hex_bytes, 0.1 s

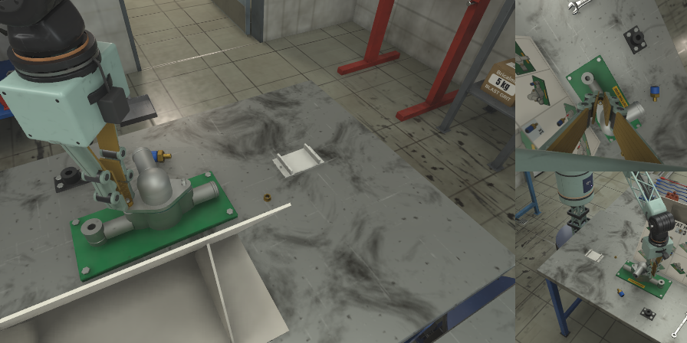R -224 442 360, 0 100 0, 19 0 98, 12. Camera 538, 1 73 68, 100 -2 0

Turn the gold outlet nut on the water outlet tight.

80080180080080B7FADF2
